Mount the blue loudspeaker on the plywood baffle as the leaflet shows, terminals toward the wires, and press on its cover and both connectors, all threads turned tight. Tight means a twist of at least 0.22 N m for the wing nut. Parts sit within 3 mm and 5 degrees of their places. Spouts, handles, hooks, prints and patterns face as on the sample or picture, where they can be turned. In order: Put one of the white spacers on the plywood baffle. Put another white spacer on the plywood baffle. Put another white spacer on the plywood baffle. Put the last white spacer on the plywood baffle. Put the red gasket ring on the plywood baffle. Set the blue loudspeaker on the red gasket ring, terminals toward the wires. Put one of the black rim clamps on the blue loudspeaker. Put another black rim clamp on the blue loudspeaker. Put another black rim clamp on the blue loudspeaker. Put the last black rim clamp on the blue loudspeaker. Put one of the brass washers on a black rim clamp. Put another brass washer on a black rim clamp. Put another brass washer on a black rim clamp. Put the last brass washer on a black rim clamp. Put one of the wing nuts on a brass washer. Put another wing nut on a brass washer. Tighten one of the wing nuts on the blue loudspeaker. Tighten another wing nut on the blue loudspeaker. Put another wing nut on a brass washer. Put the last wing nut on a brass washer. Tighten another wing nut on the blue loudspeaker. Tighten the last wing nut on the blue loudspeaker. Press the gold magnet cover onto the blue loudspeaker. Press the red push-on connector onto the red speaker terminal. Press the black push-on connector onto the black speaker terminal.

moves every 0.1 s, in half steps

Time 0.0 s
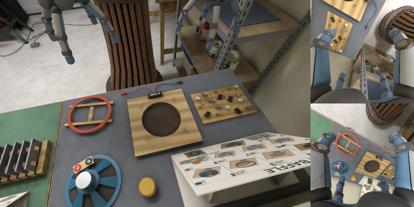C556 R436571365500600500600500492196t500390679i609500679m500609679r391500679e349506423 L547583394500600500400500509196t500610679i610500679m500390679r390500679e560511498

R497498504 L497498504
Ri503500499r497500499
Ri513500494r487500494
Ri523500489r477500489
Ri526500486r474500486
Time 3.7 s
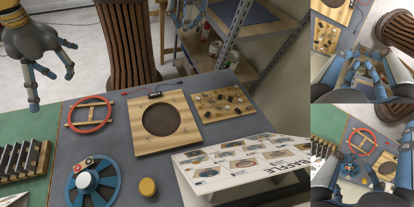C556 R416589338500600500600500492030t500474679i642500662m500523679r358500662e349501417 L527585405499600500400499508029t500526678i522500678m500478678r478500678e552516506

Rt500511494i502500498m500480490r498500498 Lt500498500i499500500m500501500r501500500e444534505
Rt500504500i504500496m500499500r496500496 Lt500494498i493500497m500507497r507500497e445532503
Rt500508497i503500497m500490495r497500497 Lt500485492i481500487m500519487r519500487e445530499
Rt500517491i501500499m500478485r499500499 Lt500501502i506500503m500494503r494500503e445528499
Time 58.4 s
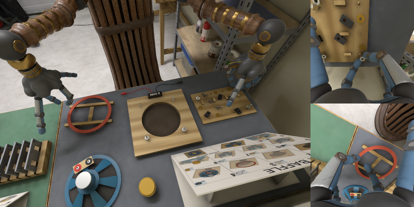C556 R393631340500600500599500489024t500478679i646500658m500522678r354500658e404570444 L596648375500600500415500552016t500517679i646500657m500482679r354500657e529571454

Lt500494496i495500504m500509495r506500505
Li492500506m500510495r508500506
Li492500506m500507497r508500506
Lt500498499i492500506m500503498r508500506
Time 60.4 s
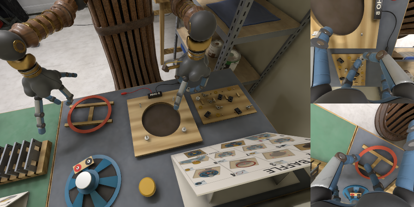C556 R393631340500600500599500489024t500478679i646500658m500522678r354500658e404570444 L528632358500600500415500552013t500516678i616500676m500484678r383500676e519572461

L379492472i499500501m500509495r502500501
L380494470
L380498470
L380498470499500502500
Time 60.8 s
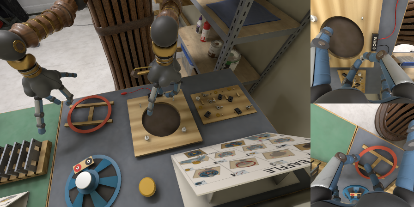C556 R393631340500600500599500489024t500478679i646500658m500522678r354500658e404570444 L501631351501600500415500552013t500516678i616500677m500484678r384500677e517571454

L383500471
L395500474
L414500480
L445502488
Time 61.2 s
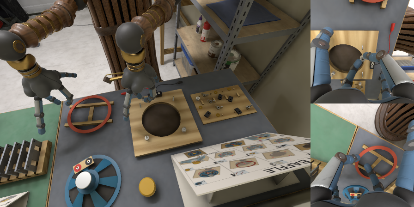C556 R393631340500600500599500489024t500478679i646500658m500522678r354500658e404570444 L479631345501600501415500552013t500516678i616500677m500484678r384500677e514569443

L471504493
L486502498t500495497m501507496
L494500500t500497498i502500499m501503498r498500499
Lt500498499i507500497m501502499r493500497
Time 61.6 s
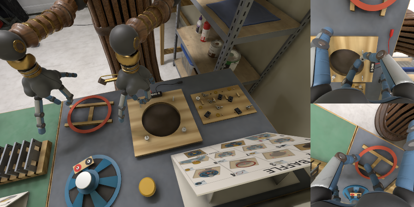C556 R393631340500600500599500489024t500478679i646500658m500522678r354500658e404570444 L476632344500600500415500552014t500516678i617500677m500483678r383500676e513568441

Li510500495r490500495
Li510500495r490500495
Li507500496m500504498r493500496
Li505500497r495500497
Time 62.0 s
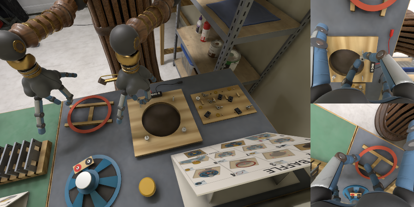C556 R393631340500600500599500489024t500478679i646500658m500522678r354500658e404570444 L476632344500600500415500552014t500517678i627500671m500483678r373500671e513568441

hold
hold
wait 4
L499502502i501500499r499500499
L501506504
